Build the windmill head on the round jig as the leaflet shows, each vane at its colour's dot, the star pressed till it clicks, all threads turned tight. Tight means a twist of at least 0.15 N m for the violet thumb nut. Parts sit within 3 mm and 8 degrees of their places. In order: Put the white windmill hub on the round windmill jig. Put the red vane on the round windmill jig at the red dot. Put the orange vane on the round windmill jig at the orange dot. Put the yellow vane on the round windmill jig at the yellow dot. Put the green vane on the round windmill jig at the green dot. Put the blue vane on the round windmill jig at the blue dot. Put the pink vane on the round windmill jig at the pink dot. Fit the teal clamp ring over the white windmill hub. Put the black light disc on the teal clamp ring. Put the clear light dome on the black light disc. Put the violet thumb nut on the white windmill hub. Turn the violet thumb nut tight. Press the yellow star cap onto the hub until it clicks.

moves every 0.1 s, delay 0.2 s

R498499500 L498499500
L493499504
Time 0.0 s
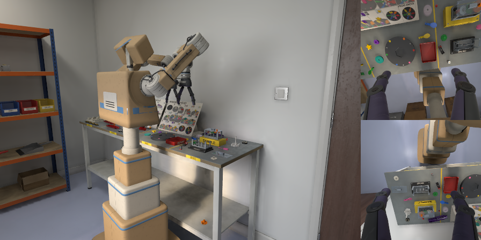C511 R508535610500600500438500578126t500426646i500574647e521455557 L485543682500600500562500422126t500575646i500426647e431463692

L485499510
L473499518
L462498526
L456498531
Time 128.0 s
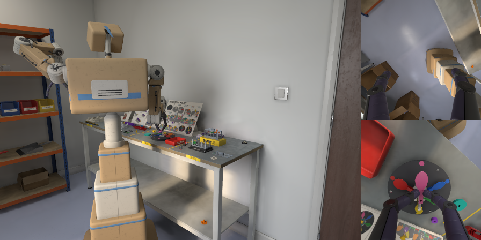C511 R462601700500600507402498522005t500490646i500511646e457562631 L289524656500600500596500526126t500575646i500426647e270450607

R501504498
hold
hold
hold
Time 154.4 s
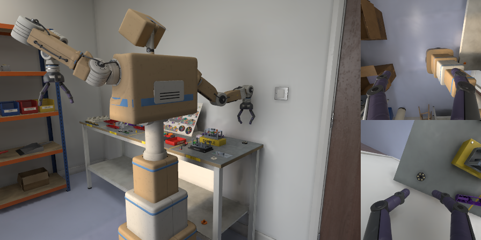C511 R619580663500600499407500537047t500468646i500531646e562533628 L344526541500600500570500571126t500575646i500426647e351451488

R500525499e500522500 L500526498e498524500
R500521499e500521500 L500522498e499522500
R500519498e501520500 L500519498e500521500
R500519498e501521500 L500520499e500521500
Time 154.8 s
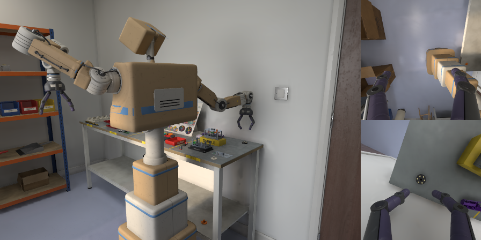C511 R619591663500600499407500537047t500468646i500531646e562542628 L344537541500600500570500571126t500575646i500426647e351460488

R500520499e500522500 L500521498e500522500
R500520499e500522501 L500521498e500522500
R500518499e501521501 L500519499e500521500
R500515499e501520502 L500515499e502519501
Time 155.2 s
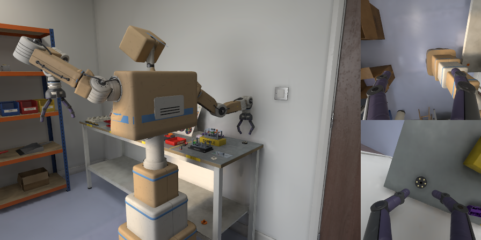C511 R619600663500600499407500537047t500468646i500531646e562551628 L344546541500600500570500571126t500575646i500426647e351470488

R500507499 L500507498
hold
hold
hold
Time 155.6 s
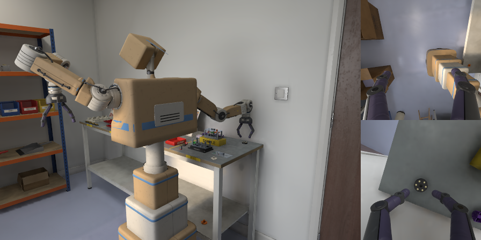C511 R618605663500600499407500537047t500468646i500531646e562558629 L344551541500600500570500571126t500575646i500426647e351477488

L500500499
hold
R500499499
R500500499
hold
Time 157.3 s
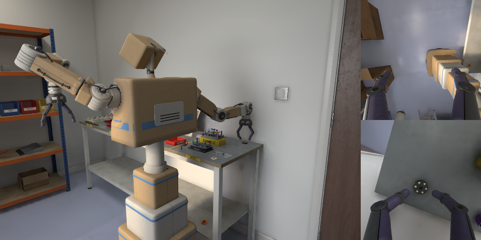C511 R619610663500600499407500537047t500468646i500531646e562558628 L344551541500600500570500571126t500575646i500426647e351477488

R500509499
R500506498
R500504498
R500502499
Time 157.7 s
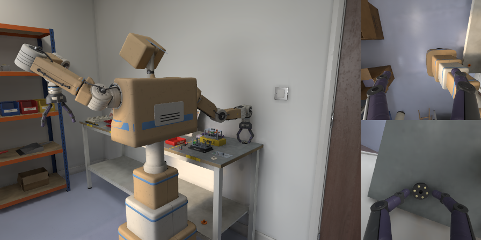C511 R618615663500600499407500537047t500468646i500531646e562559628 L344551541500600500570500571126t500575646i500426647e351477488

R500502499
Ri500500501 L501499499
Rt500505500i500496501
hold
Rt500505500
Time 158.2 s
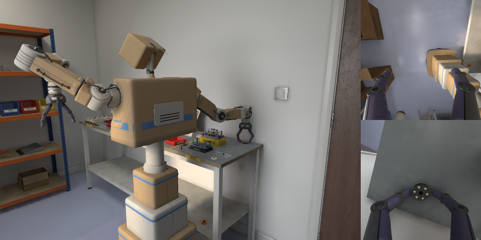C511 R618616663500600500407500537047t500468646i500531646e562559627 L344551541500600500570500571126t500575646i500426647e351477488

Rt500506500i500495500
hold
Rt500506500i500495500
Rt500506500i500501500
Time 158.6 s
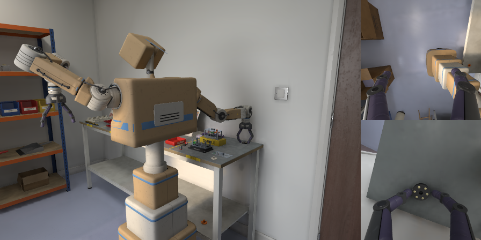C511 R618615663500600500407500537041t500473646i500530647e562559628 L344551541500600500570500571126t500575646i500426647e351477488

Rt500506500i500501500
Rt500502499i500498500
Rt500505498i500491498
Ri500490498
Ri500492499
hold
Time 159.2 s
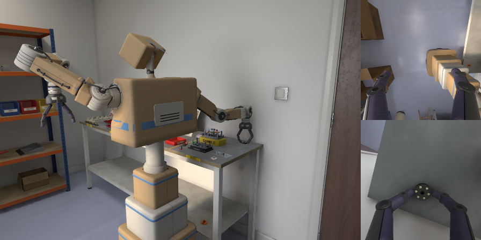C511 R619616663501600500407501537036t500477646i500529646e562559627 L344551541500600500570500571126t500575646i500426647e351477488

Rt500505499
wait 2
R500498499
R500495499
R500495499
hold
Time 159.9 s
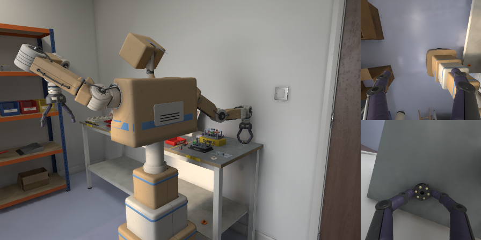C511 R618615663500600500407500537035t500477646i500528646e562559627 L344551541500600500570500571126t500575646i500426647e351477488

hold
hold
hold
R500494499e501496500 L500495498e500496500
R500487499e501489499 L500488498e500489500
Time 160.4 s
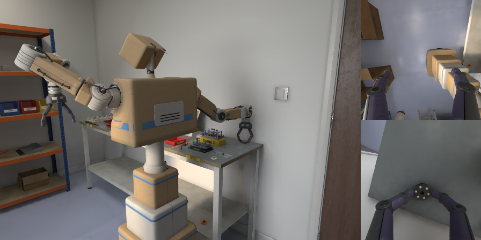C511 R618615663500600500407500537035t500477646i500528646e562559628 L344551541500600500570500571126t500575646i500426647e351477488

R500479499e501481499 L500480499e501482500
R500474498e501477500 L500474499e501477501
R500470498e501476500 L500471498e502475501
R500473499e501477500 L500474498e501476500
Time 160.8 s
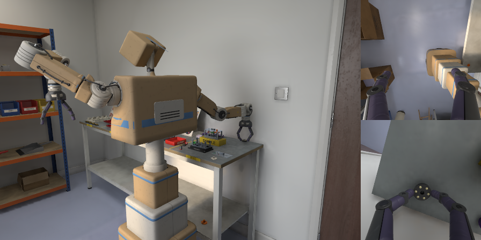C511 R618610663500600500407500537035t500477646i500528646e562555627 L344547541500600500570500571126t500575646i500426647e351473488

R500478499e501478500 L500478499e500478501
R500477499e501477499 L500478499e500478501
R500477499e501477499 L500478499e500478500
R500476499e501477500 L500477498e500478500
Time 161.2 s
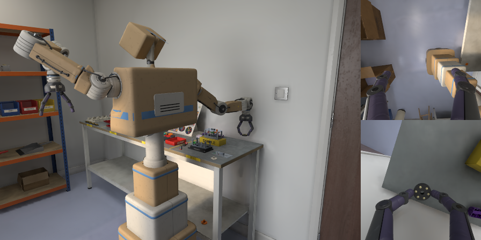C511 R618600663500600500407500537035t500477646i500528646e562546627 L344536541500600500570500571126t500575646i500426647e352463488

R500477498e501478499 L500478498e500479500
R500479498e501478499 L501480498e500479500
R500486499e501480498 L501487498e498483500
R500493499e501488499 L500494499
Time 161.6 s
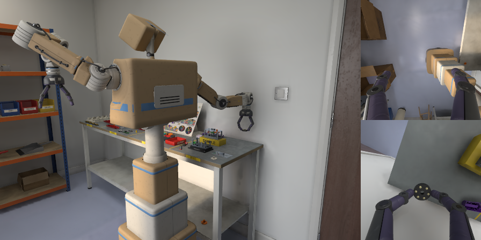C511 R618592663500600499407500537035t500477646i500528646e563536627 L344528541500600500570500571126t500575646i500426647e352454488

Re501497499
L500499498
hold
Rt500504499i500492498
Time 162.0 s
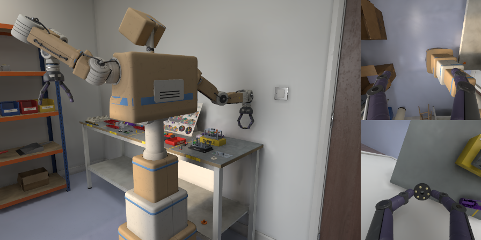C511 R618588663500600499407500537035t500477646i500528646e563531627 L344524541500600500570500571126t500575646i500426647e351450489

R499497499501500499500
R493496500505501494500
R485495501508501489500
R473492504508501488500
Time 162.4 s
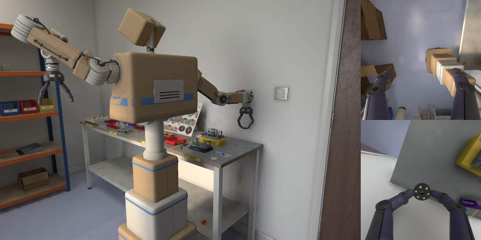C511 R619587663500600500407500537035t500477646i500528646e563532627 L344524541500600500570500571126t500575646i500426647e352450488

R463488507508501491500
R454486511508501494500
R448486512508502496500
R445488513507502497500
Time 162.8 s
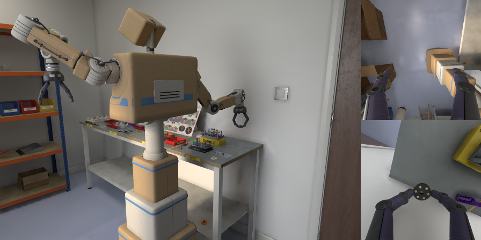C511 R611585665515599509408510539035t500477646i500528646e547546626 L344524541500600500570500571126t500575646i500426647e352450488

R444492513507502499500
R444496514507501501500
R444499514507501503500
R445500514506501504500
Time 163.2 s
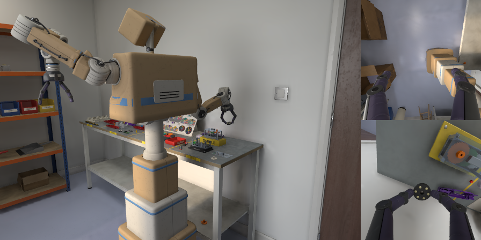C511 R588580672522595520410512543035t500477646i500528646e527554628 L344524541500600500570500571126t500575646i500426647e352450488

R445500514505501505500
R444501514504501506500
R444501514504501507500
R444501515503501507500
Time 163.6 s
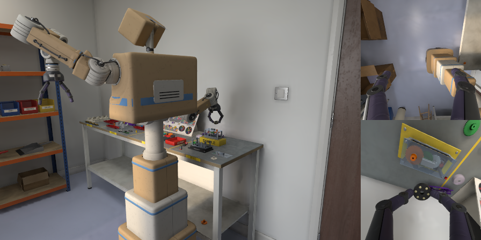C511 R565580679520594528411505545035t500477646i500528646e511557625 L344524541500600500570500571126t500575646i500426647e352450488

R445500515503501507500e477499494
R445501514502501507500
R445501514502500508500
R446501514500500508500
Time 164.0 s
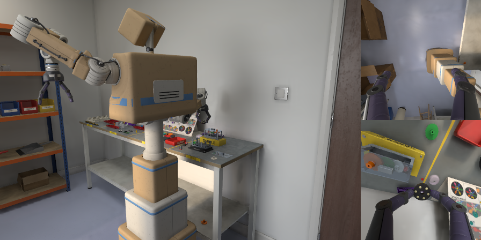C511 R542581686513594532412496547035t500477646i500528646e501558622 L344524541500600500570500571126t500575646i500426647e352450488

R445501515499501508500
R446501515498501507500
R446501515498501507500
R445501516497501507500
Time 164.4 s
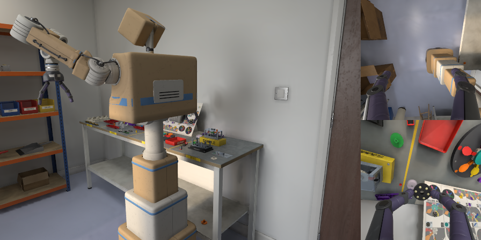C511 R519581692504595532413487548035t500477646i500528646e496557621 L344524541500600500570500571126t500575646i500426647e352450488

R446502516495501506500
R445505516493501505500
R446509516491501503500
R448513515488502501500
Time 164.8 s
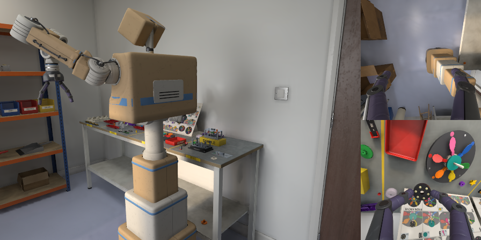C511 R496582699497596528415483550035t500477646i500528646e494555625 L344524541500600500570500571126t500575646i500426647e352450488

R450516515486502499500
R458516513486501497500
R467514510488501497500
R481509505493501498500
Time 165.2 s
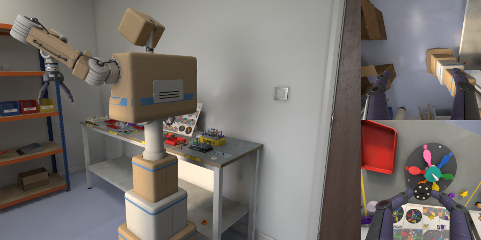C511 R474588706497599512417491555035t500477646i500528646e493548638 L344524541500600500570500571126t500575646i500426647e352450488

R490506502
R497502500
hold
hold
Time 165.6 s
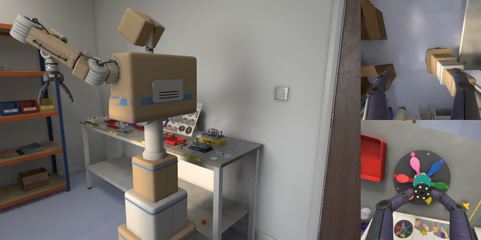C511 R464593709501600499417501556035t500477646i500528646e491539648 L344524541500600500570500571126t500575646i500426647e352450488

hold
hold
hold
hold
R501499499
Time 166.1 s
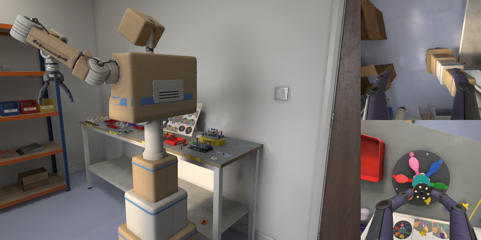C511 R464593709500600500417500556035t500477646i500528646e491539648 L344524541500600500570500571126t500575646i500426647e352450488

hold
R502500499
R503500499
R503501499
R502502499
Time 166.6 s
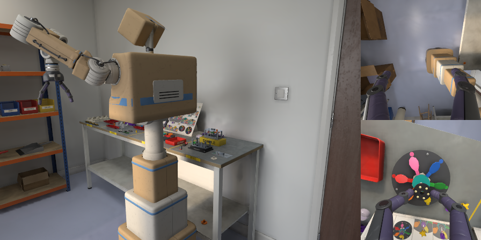C511 R464594709500600500417500556035t500477646i500528646e491539648 L344524541500600500570500571126t500575646i500426647e352450488

R501504499
R501504499
R501503499
R501503499
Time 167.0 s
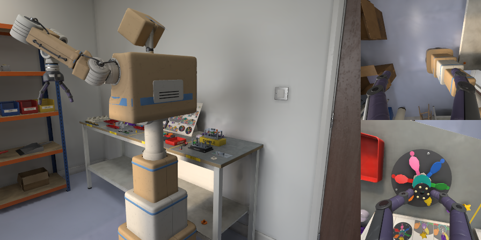C511 R464596709500600500417500556035t500477646i500528646e491539648 L344524541500600500570500571126t500575646i500426647e352450488

R501504499
R501504498
R501504498
R500504499
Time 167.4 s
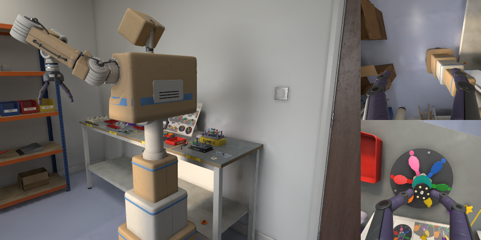C511 R465598709500600500417500556035t500477646i500528646e492539648 L344524541500600500570500571126t500575646i500426647e352450488

R501504499
R501503499
R501503499
R500504499
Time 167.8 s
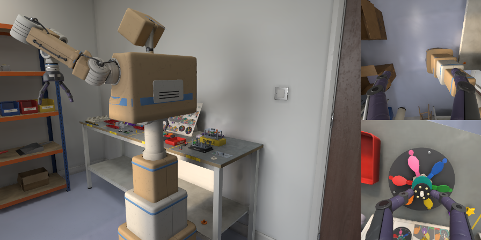C511 R465600709500600500417500556035t500477646i500528646e492539648 L344524541500600500570500571126t500575646i500426647e352450488

R500504499
R501503499
R501503499
R501504498
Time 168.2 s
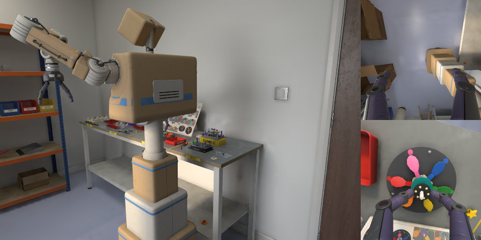C511 R464602709500600500417500556035t500477646i500528646e493539648 L344524541500600500570500571126t500575646i500426647e352450488

R501504499
R501504499
R501503499
R501502499
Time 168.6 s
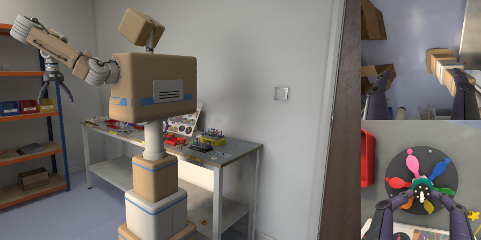C511 R464605709500600500417500556035t500477646i500528646e493539648 L344524541500600500570500571126t500575646i500426647e352450488

R501501499
R501501498
R501501498
hold
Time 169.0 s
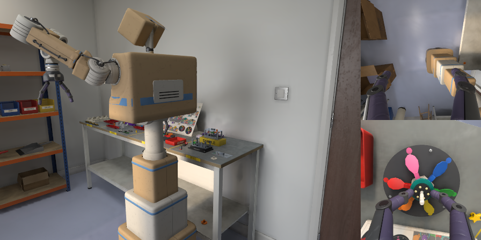C511 R464606709500600500417500556035t500477646i500528646e493539649 L344524541500600500570500571126t500575646i500426647e352450488

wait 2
Rt500502499i500496499
Rt500501500i500500501
Rt500498500i500502500
Rt500496500i500505500
Rt500496500i500505500
Rt500497500
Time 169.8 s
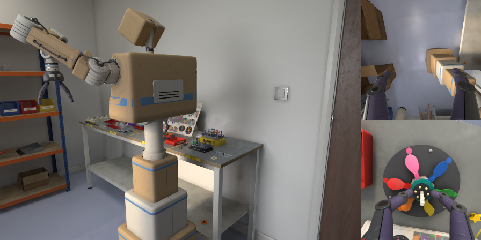C511 R464606709500600500417500556037t500475646i500528646e493539649 L344524541500600500570500571126t500575646i500426647e352450488

Ri500504501
Ri500504501
R501498499
R501494499t500497500i500499500
R501486499i500497500
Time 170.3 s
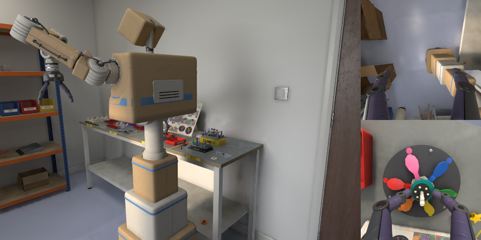C511 R464606709500600500417500556043t500472646i500531646e493539649 L344524541500600500570500571126t500575646i500426647e352450488

R500478498
R504472499500498500500
R510468499500497500500
R520469499501494501500t500493500i500507500
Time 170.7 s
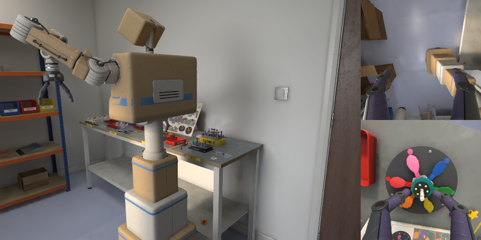C511 R464602709500600500417500556046t500469646i500531647e493540648 L344524541500600500570500571126t500575646i500426647e352450488

R531476499504491501500
R543485498506488501500
R551491498507486500500
R556492499507484499500
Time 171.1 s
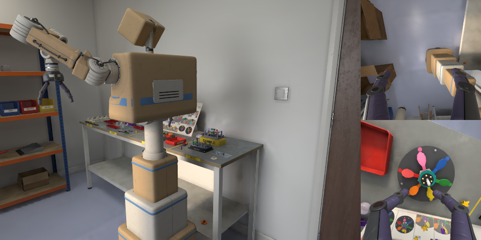C511 R472591709499600503413497549055t500464646i500535647e493543645 L344524541500600500570500571126t500575646i500426647e352450488

R555492499507484497500
R556491499507484496500
R556490500506484495500
R557489500505484494500e511498505
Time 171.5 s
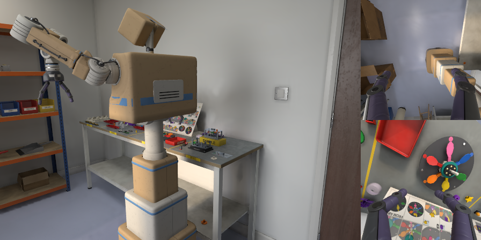C511 R493587708497599513405494529059t500462646i500538646e497548639 L344524541500600500570500571126t500575646i500426647e352450488

R557489500505484493500e512496508
R554491500503485493500
R552493500501486493500
R546499500498488494500
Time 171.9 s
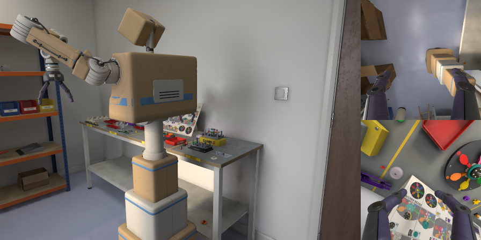C511 R516584708501598521400499506059t500462646i500538646e501548640 L344524541500600500570500571126t500575646i500426647e352449488

R535509500496490496500
R523521500493493499500
R512532500491497500500
R504536500490499502500
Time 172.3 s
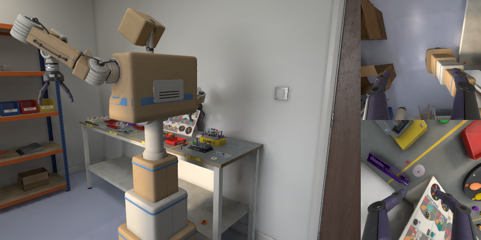C511 R535584708504598519401506488059t500462646i500538646e511546644 L344524541500600500570500571126t500575646i500426647e352449488

R501536500488500503500
R501528500490500502500
R501519499
R500510498
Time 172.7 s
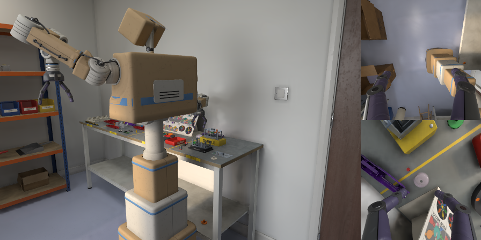C511 R538597709502600507401503484059t500462646i500538646e524543645 L344524541500600500570500571126t500575646i500426647e352449488

R499503498
hold
hold
hold
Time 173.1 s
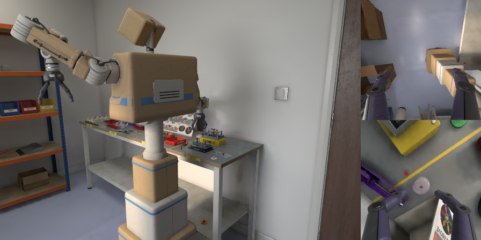C511 R538605708501600499401500484059t500462646i500538646e528541646 L344524541500600500570500571126t500575646i500426647e352449488

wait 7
R500500498
R500503498
R500507498
R500511498
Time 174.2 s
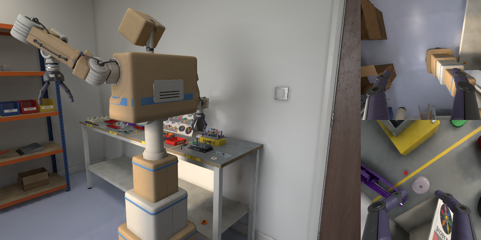C511 R538605708500600500401500484059t500462646i500538646e528541646 L344524541500600500570500571126t500575646i500426647e352449488

R501514498
R501515499
R500513499
R499510499
